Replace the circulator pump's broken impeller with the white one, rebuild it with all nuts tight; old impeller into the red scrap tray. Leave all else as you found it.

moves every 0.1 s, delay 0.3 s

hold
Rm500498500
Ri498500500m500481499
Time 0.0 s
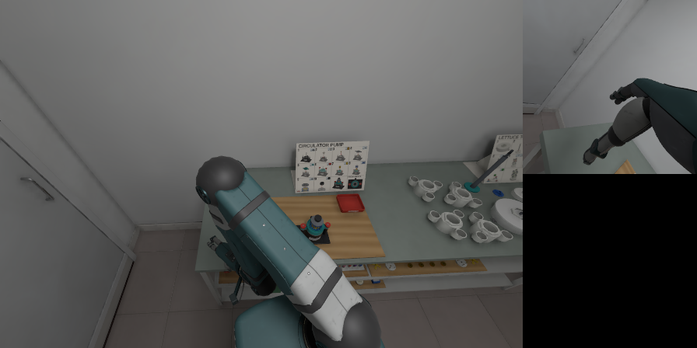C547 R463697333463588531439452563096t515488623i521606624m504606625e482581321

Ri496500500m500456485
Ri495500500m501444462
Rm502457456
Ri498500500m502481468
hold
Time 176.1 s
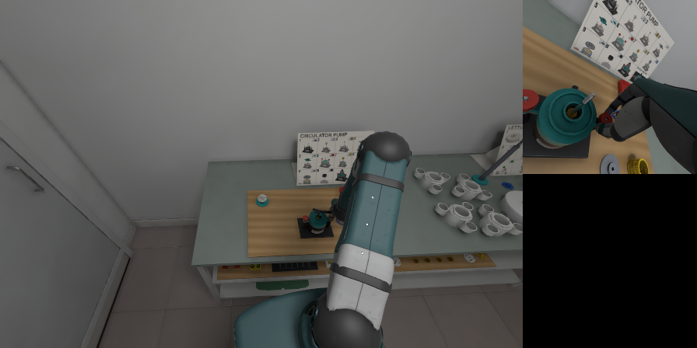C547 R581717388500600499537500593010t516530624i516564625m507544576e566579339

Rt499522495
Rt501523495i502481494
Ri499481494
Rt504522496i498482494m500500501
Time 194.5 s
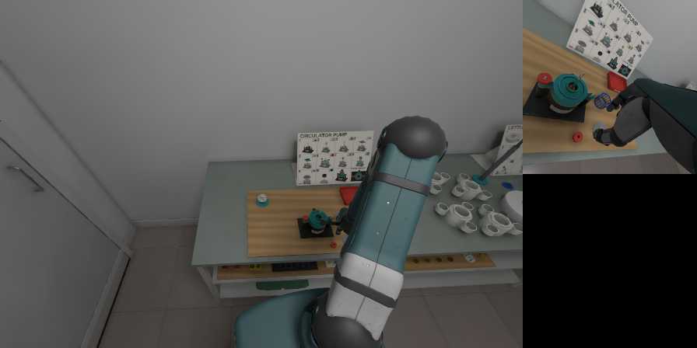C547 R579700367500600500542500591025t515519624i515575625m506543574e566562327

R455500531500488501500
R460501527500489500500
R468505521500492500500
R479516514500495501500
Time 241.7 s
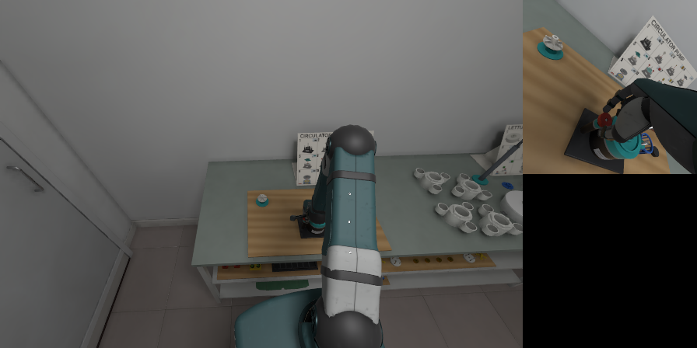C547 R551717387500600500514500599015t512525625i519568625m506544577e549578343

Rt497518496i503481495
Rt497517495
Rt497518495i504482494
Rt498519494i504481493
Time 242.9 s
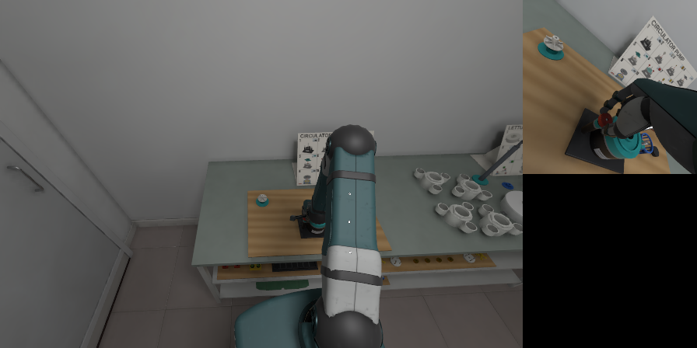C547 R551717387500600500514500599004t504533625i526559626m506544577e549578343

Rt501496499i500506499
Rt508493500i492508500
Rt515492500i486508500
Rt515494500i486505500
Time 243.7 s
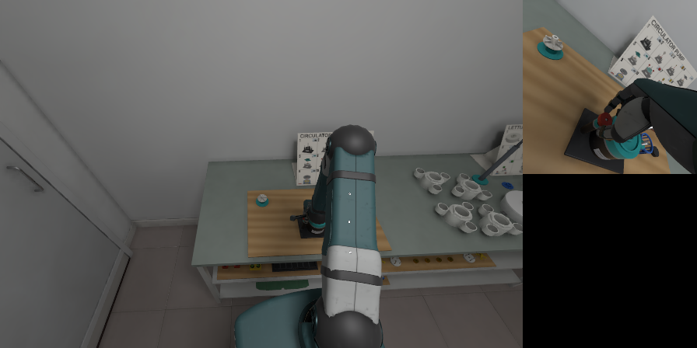C547 R551717387500600500514500599016t515525625i517568626m506544577e549578343

hold
Rt497518495i503482494
Rt498519495i503481494
Rt498520495i503481493
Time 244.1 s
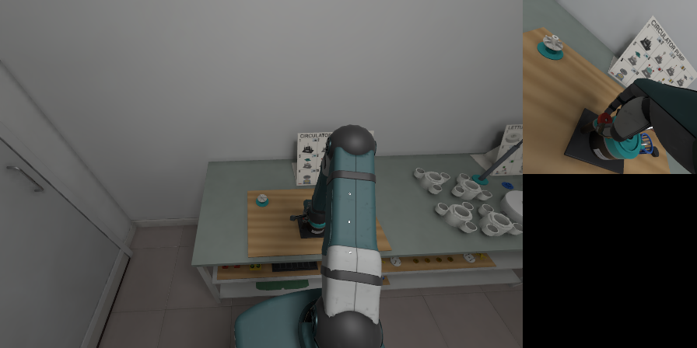C547 R551717387500600500514500599010t515529624i516563626m506544577e549578343

Rt499521495i503481493
Rt500522495i502481493
Ri501481494
Rt504522496i498481494
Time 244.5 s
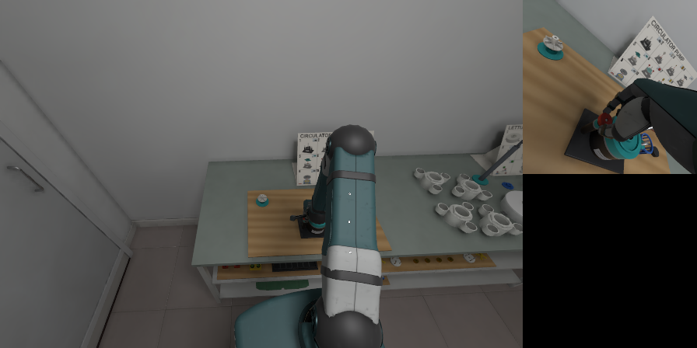C547 R551717387500600500514500599009t510530625i520562626m506544577e549578343

Rt496503500i503498500
Rt496501500i504501500
Rt495499500i505502500
Rt499498500i502504500
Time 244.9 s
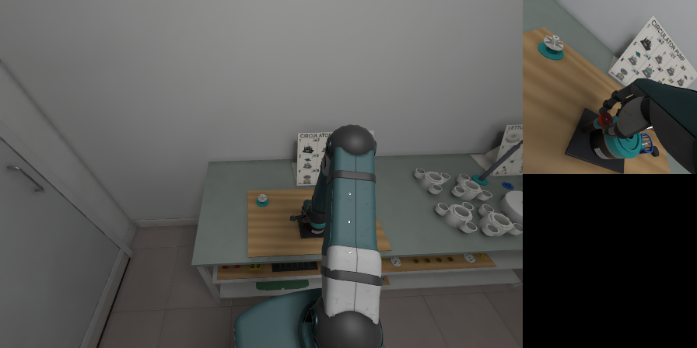C547 R551717387500600500514500599003t503533625i527558626m506544577e549578343

Rt505494500i495507500
Rt513492500i488508500
Rt516493500i485506500
Rt512498499i489501500
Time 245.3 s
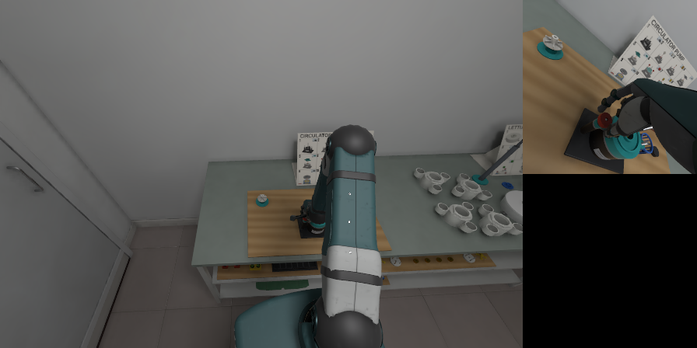C547 R551717387500600500514500599006t500532625i531561626m506544577e549578343

Rt507508498i496492498
Rt503517496i501483496
Rt501520495i502480495
Rt497517496i503481495
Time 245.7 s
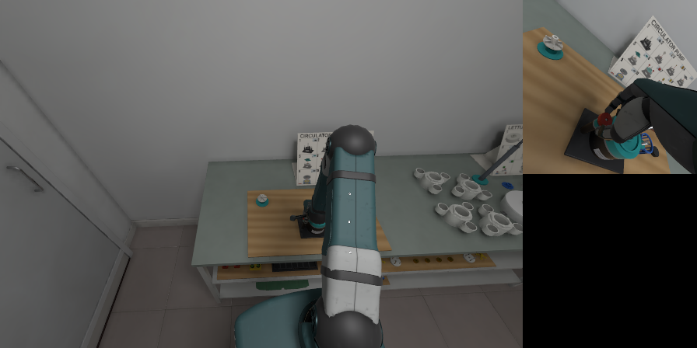C547 R551717387500600500514500599015t516526625i515567626m506544577e549578343

hold
Rt497518495i504481494
Rt498520494i504481493
Ri504481493
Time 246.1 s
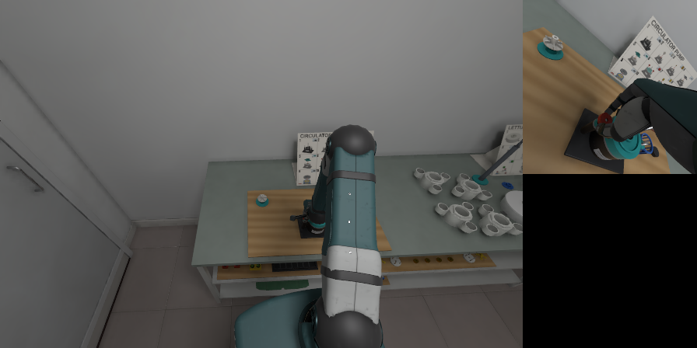C547 R551717387500600500514500599010t515529624i516563626m506544577e549578343

Rt500521495
Rt501522496i500481494
Ri499481494
Rt505522496i498481494
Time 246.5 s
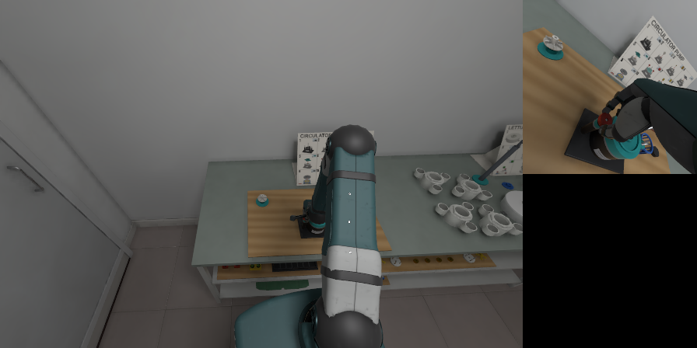C547 R551717387500600500514500599008t509530624i522562626m506544577e549578343

Rt496503500i504498500
Rt495499500i505503500
Rt497497500
Rt502495500i498506500
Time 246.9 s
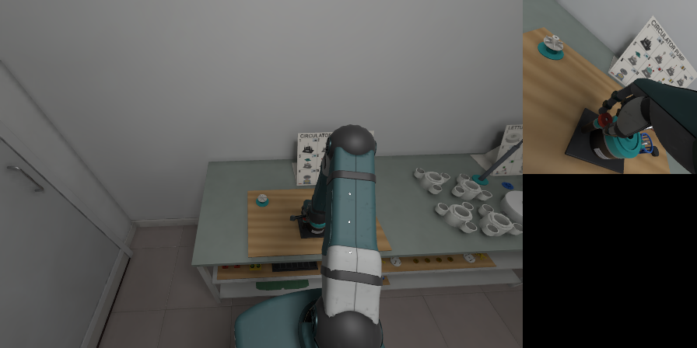C547 R551717387500600500514500599002t503534625i528557626m506544577e549578343

Rt510493500i491508500
Rt515493500i485507500
Rt514496500i487504500
Rt509503499i493496499
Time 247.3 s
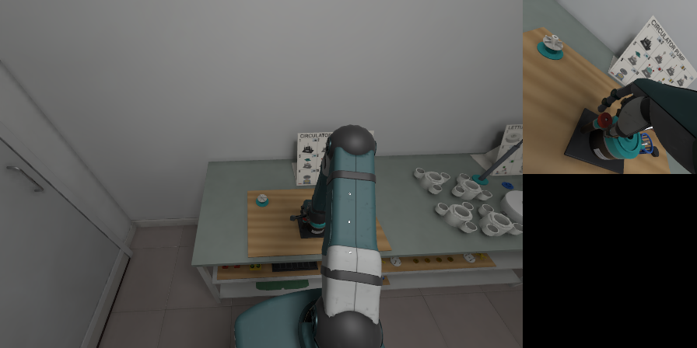C547 R551717387500600500514500599008t501530625i530562626m506544577e549578343

Rt504513497i499487497
Rt502519495i502481495
Rt497518495i503481494
hold
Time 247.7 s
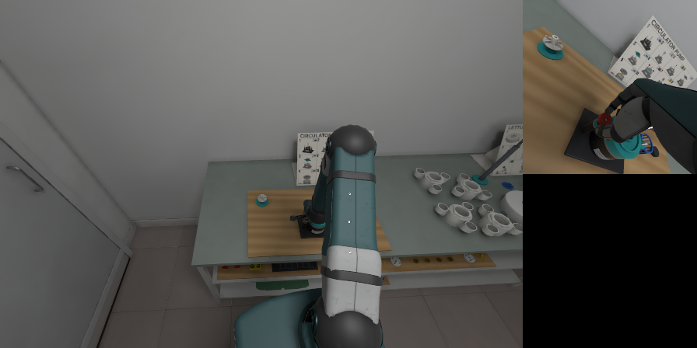C547 R551717387500600500514500599013t516527625i516566625m506544577e549578343

Rt497518495
Rt498519495i503481494
Rt499520495i504481494
Rt499521495
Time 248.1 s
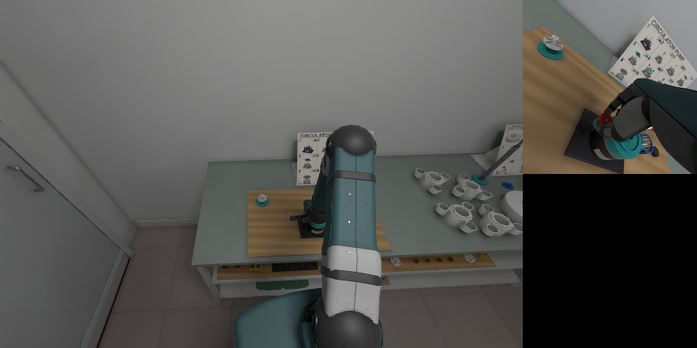C547 R551717387500600500514500599010t514529624i517563625m506544577e549578343

Rt500522495i502481493
Ri499481494
Rt504522496i498481494
Rt508516498i498486496
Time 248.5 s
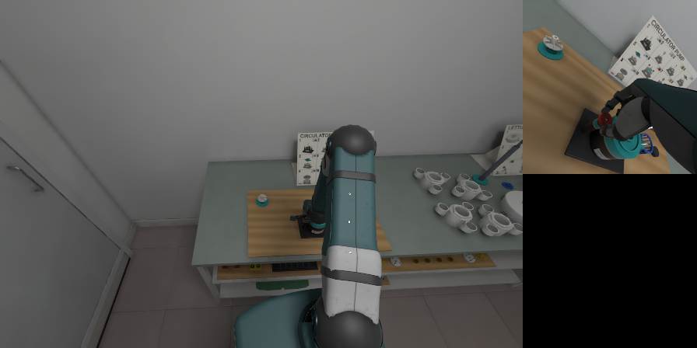C547 R551717387500600500514500599007t508531624i523561626m506544577e549578343

Rt503509499i500493497
Rt497501500i503501500
Rt495498500i504503500
Rt499496499i500506500
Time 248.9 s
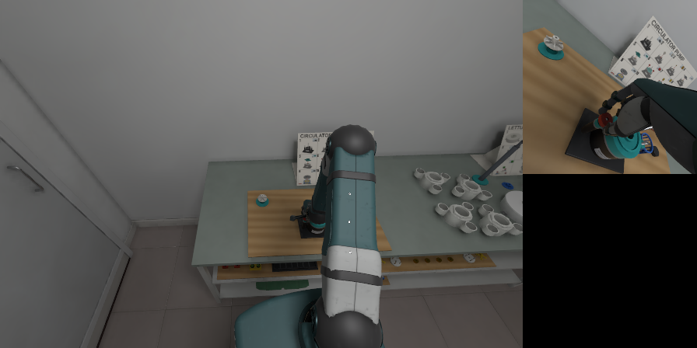C547 R551717387500600500514500599002t503534625i528557626m506544577e549578343

Rt506493499i494508500
Rt513493500i488508500
Rt514494500i487506500
Rt499501500i500499500
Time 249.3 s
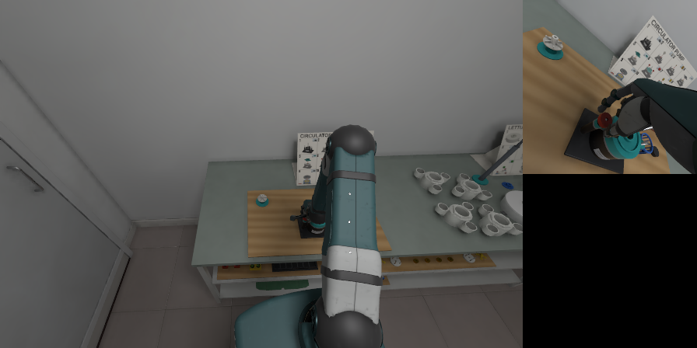C547 R552717387500600500514500599007t500531625i530561625m506544577e549578343

Rt503499500i496501500m500500497
Rt503499500i497501500
Rt506508500i494498500
Rt502507500i497496500
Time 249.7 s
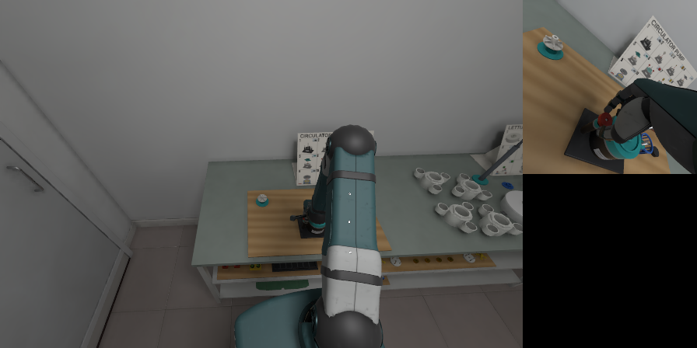C547 R551717387500600500514500599015t510526625i521567626m506544577e549578343

Ri499495500
Rt500503499i500498499
Rt501509497i501493498m500500499
Rt502515495i502487496m500500497
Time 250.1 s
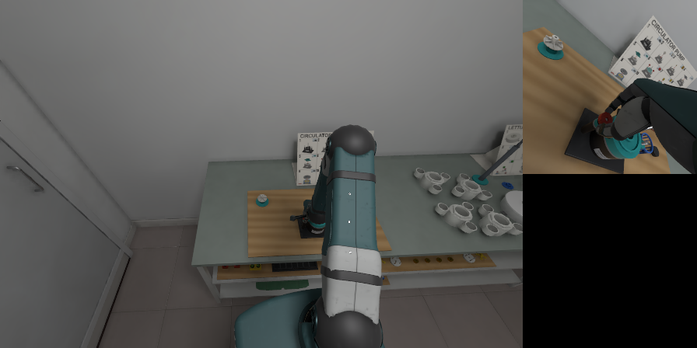C547 R551717387500600500514500599011t515529625i515566626m506544574e549578343

Rt502519494i502484495
Ri502484495m500500497
Rm500500497
Rm500500497
Rm500500497
Rt501516495m500500501
Rt501503499i501498499m500500503
Rt500495500i500505500m500500504
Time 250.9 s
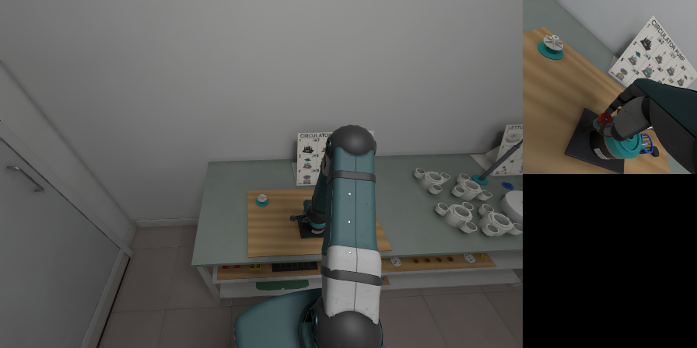C547 R551717387500600500514500599010t515530625i515564625m506544570e549578343

Rm500501504
hold
Rm500500503
Rm500500502
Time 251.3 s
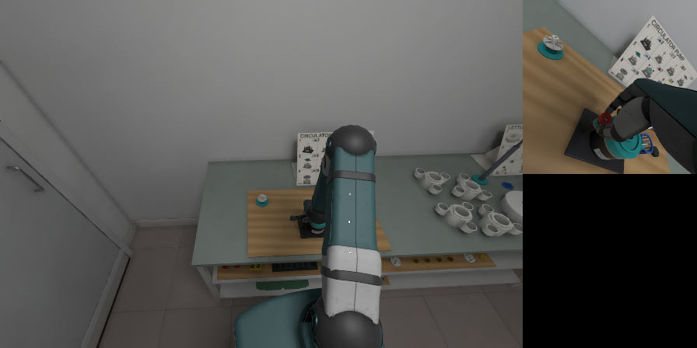C547 R551717387500600500514500599013t515527625i515567625m506544572e549578343

Rt500503500i500497500
Rt501511498i501489498m500501501
Rt501519496i502482496
Rt501520495i502481495m500500501
Rt497518495i503482495
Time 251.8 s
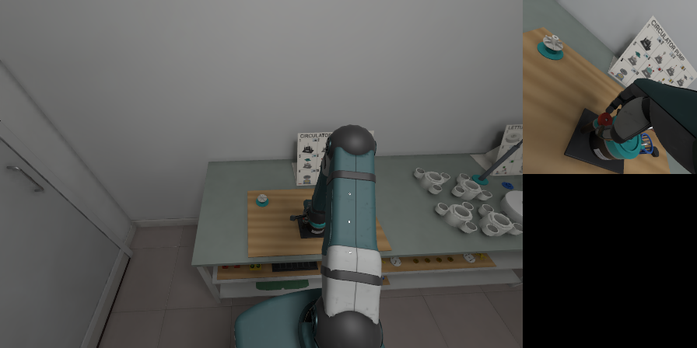C547 R551717387500600500514500599015t515526625i515568625m506545575e549578343

Rt497519495i504482494m500500501
hold
Rt499521495i504482494
Ri503482494
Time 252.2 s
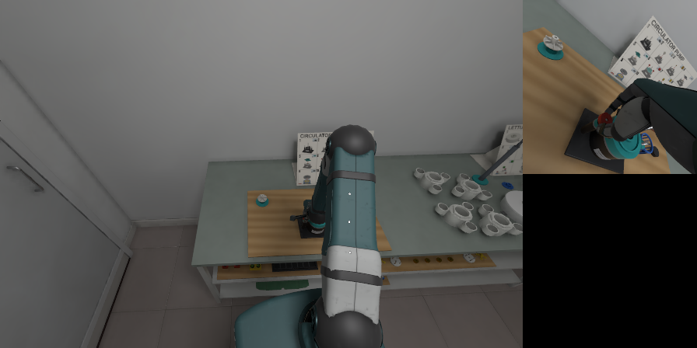C547 R551717387500600500514500599010t514530625i516564625m506545576e549578343

Rt501522495i502481494
Rt503522496i500481494
Rt505522496
Ri497482494m500500501
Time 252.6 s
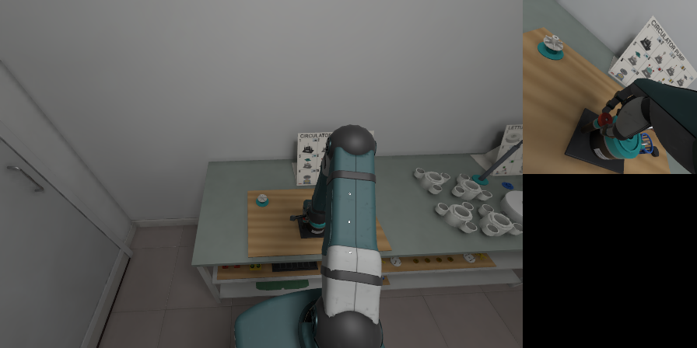C547 R551717387500600500514500599007t507531625i522562625m506545577e549578343

Rt498501500i504501500
Rt496498500i505503500
Rt498497500i503505500
Rt503494500i497507500
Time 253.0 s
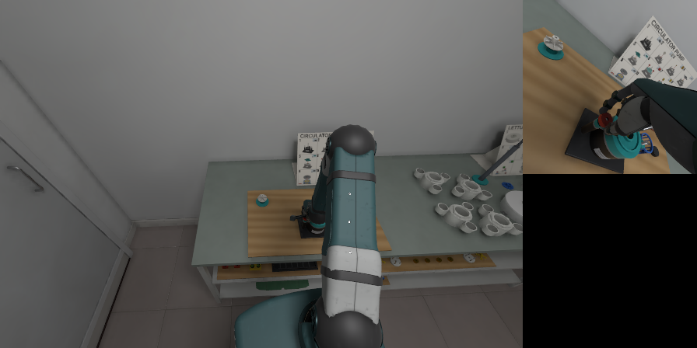C547 R551717387500600500514500599001t501536624i527558625m506545577e549578343

Rt511493500i491508500
Rt515493500i487507500
Rt513497500i489502500
Rt508505499i494494499
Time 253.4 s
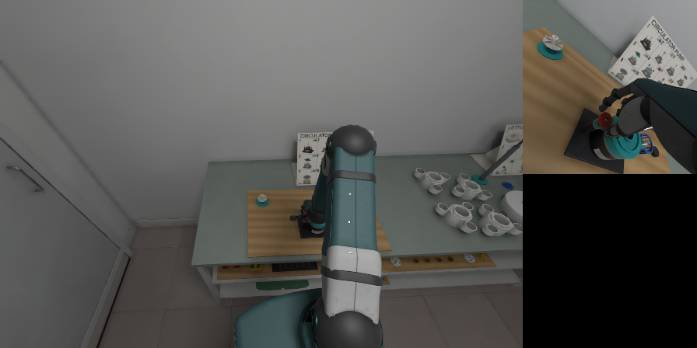C547 R551717387500600500514500599008t500531625i528564625m506545578e549578343

Rt504514497i499485497
Rt502520495i502481495
Rt497518495i502482495
Rt497518495i503482494
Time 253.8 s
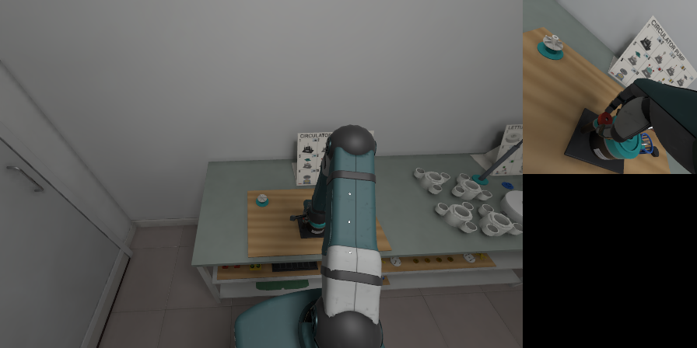C547 R551717387500600500514500599012t515528625i516566625m506545578e549578343

Rt498519495i503482494
Rt500520495i504482494
Rt501521495i503482494
Rt502522495i502481494
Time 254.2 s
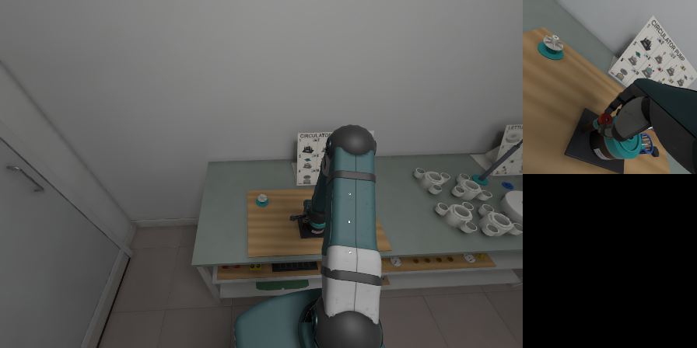C547 R551717387500600500514500599010t511530624i517564625m506545578e549578343

Ri501481494
Rt505522496
Ri498482493
Rt498502501i502500500
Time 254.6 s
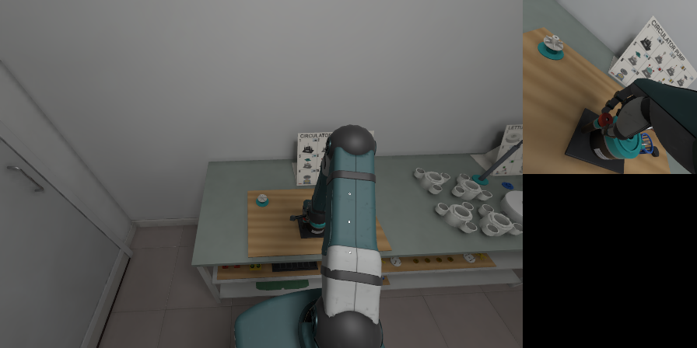C547 R551717387500600500514500599006t504532624i523561625m506545578e549578343

Rt498498500i504503500
Rt498497500i503505500
Rt502495500i500506500
Rt508493500i493508500
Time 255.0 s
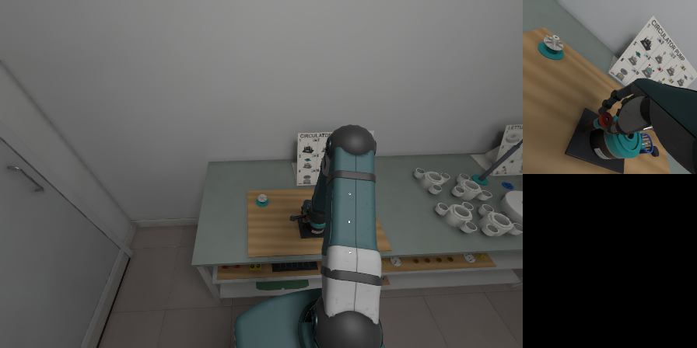C547 R551717387500600500514500599001t499535625i528557625m506545578e549578343

Rt513492500i487508500
Rt514494500i487505500
Rt509501499i491498499
Rt505511498i497488498
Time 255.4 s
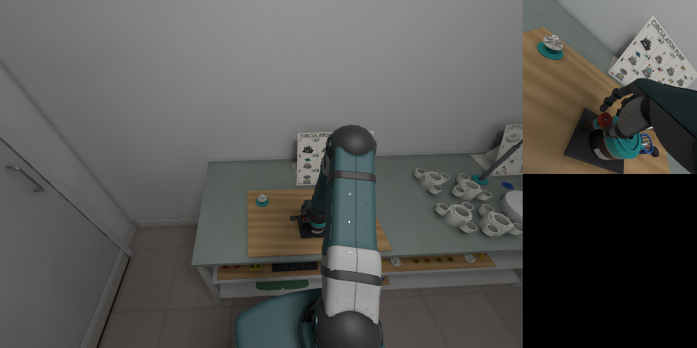C547 R552717387500600500514500599011t503530625i526565625m506545578e549578343

Rt502519496i501481496
Rt498519495i503481495
hold
Rt499518495
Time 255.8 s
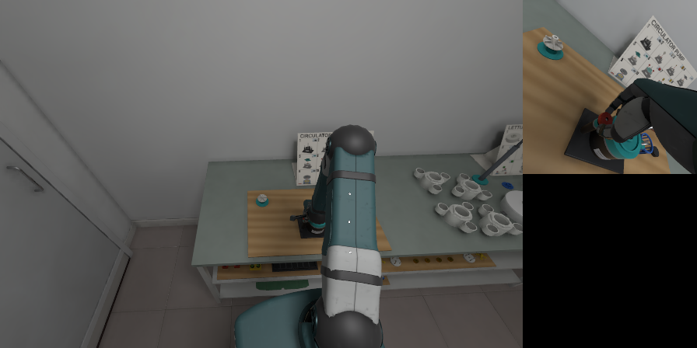C547 R551717387500600500514500599011t514529624i515565625m506545578e549578343

Ri503482494
Rt502519495
Ri503482494
Rt503520495
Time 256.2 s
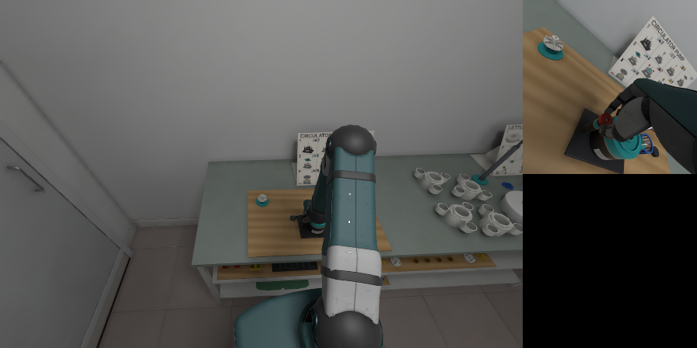C547 R551717387500600500514500599010t510530624i516564625m506545578e549578343

Rt503520495i502482494
hold
Rt501501500i502500500
Rt501498500i502503500
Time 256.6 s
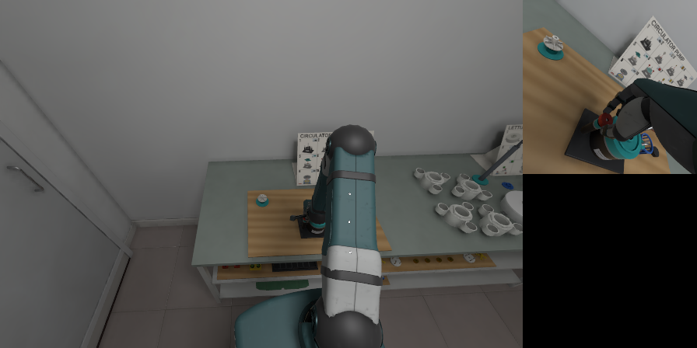C547 R551717387500600500514500599008t507531624i519563625m506545578e549578343

Rt501496500i503505500
Rt501497500i501504500
Rt503497500i498504500
Rt506497500i494503500
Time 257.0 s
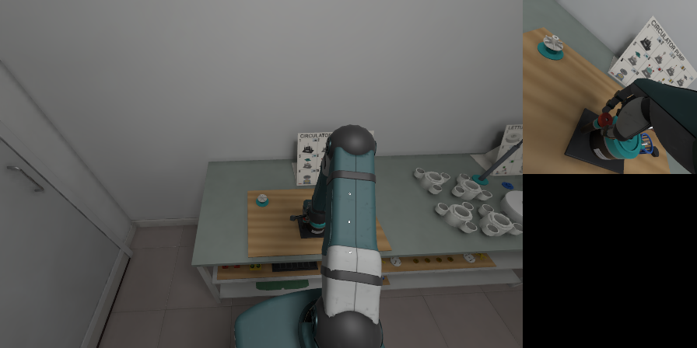C547 R551717387500600500514500599011t506529624i522564625m506545578e549578343

Rt508498500i493502500
Rt506501500i495498500
Rt504509499i498491499
Rt502517497i501483496
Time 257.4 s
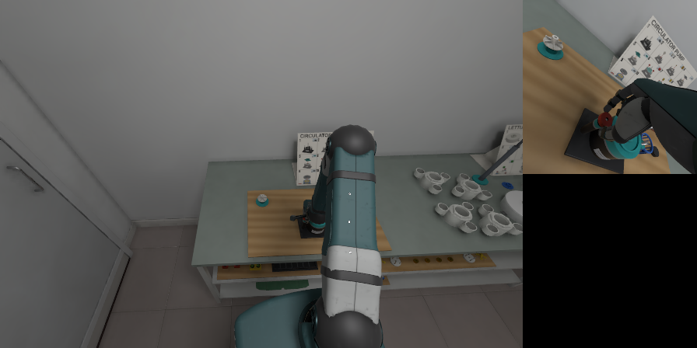C547 R551717387500600500514500599016t510526624i519569625m506545578e549578343

Rt502520495i502481495
Rt498518495i503482494
hold
hold
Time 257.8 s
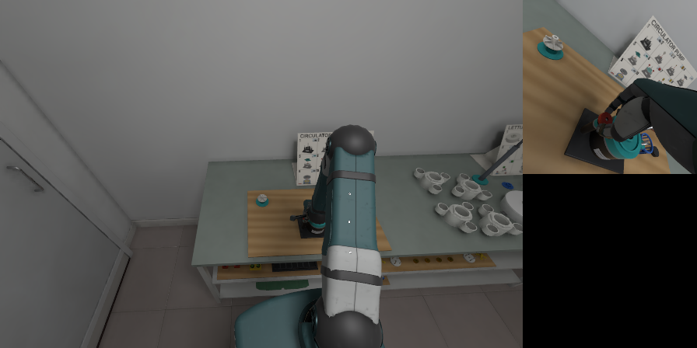C547 R551717387500600500514500599011t515529624i516565625m506545578e549578343

hold
Rt502518495
hold
hold
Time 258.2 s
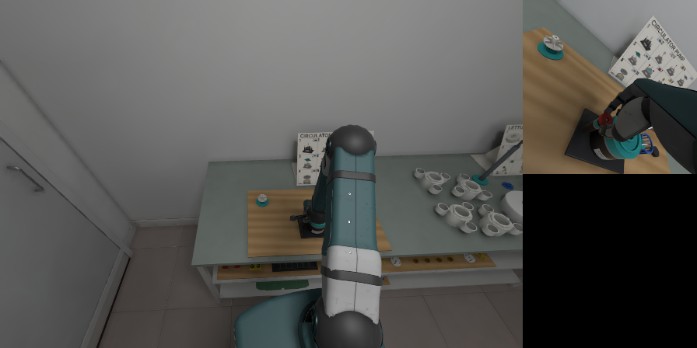C547 R551717387500600500514500599010t510530624i517564625m506545578e549578343

hold
hold
Rt506514496i500487496
Rt505504499i499497499
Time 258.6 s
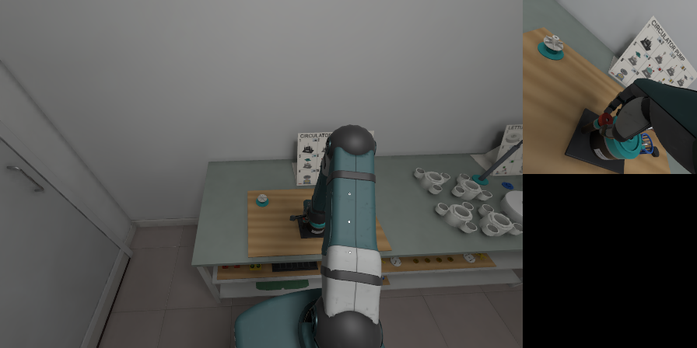C547 R551717387500600500514500599009t509530624i517563625m506545578e549578343

Rt504496500i499505500
Rt502496500i500505500
Rt501497500
Rt501498500
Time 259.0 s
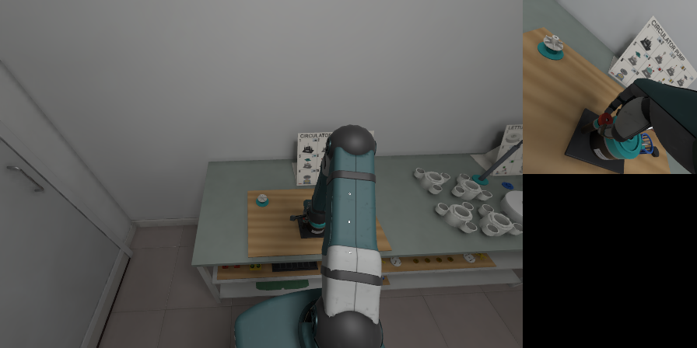C547 R551717387500600500514500599011t512529624i516565625m506545578e549578343

Ri499501500
Rt499500500i500499500
Rt501500500i499500500m500499499
Rm500498497
Rt501499500m500499498
Rt501505500i500496500m500499498
hold
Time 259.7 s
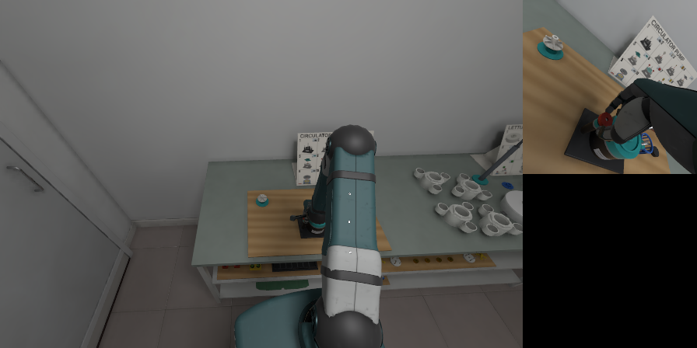C547 R551717387500600500514500599017t514525624i516568625m506545577e549578343

hold
Rt500501500i500501500
Rt500504499i500496499m500500499
Rt501508498i501492498m500500497
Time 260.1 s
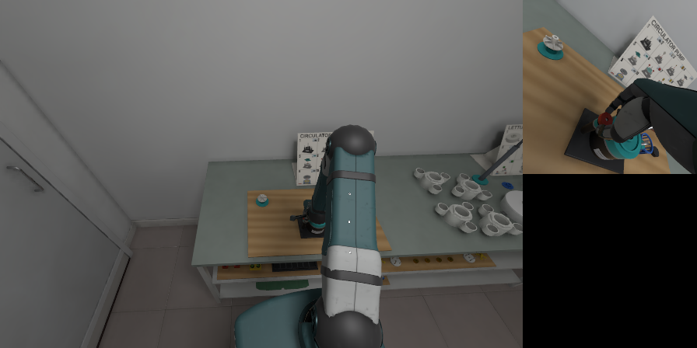C547 R551717387500600500514500599012t515528624i515566625m506544575e549578343

Rt501510497i501490497
Rm500500497
Rt500510497i501491498m500500497
Rm500500497
R500499500m500500497
R500497500t501510498m500500497
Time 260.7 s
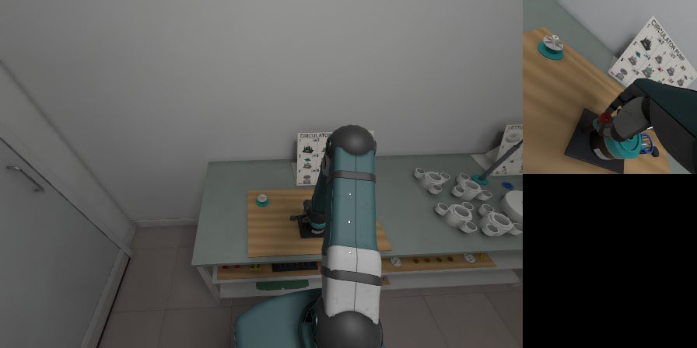C547 R551717387500600500514500599010t515529624i515565625m506544572e549578343

R500497500
R500498500m500500497
hold
Rm500500497
